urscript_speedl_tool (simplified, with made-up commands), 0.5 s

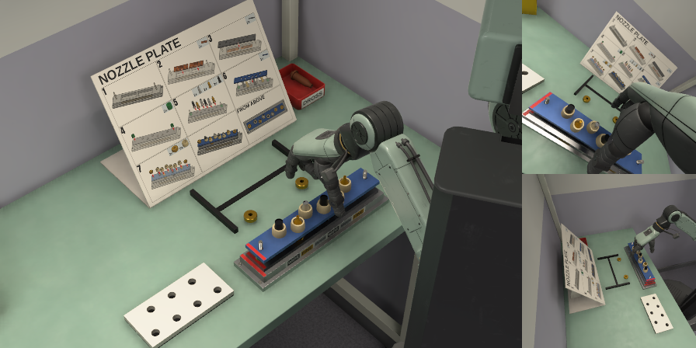R 80 1110 1089, 1 100 0, -66 0 75, 82, tips 19 -13 148, 20 124 149, 7 53 90, -13 49 79. Base. Camera 1235, -1 70 71, 100 2 0

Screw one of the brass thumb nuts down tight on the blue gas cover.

speedl(in_tool([0.075, 0.122, -0.009, 0.00, 0.00, 0.00]), a=5)
rq_move(139)
set_thumb([0.000, 0.035, 0.001])
set_index([0.000, -0.035, -0.001])
set_middle([0.000, 0.000, 0.000])
set_ring([0.000, 0.000, 0.000])
set_base([0.000, 0.000, 0.000])
